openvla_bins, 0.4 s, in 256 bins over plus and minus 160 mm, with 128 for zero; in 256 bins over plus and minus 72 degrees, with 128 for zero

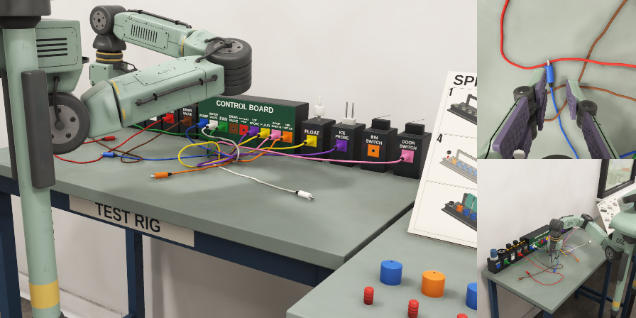R -318 -91 1483, -7 95 30, 38 -25 89, 22. Base. Camera 394, 1 -96 -26

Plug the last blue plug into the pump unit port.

125 141 124 128 119 125 47 128 128 128
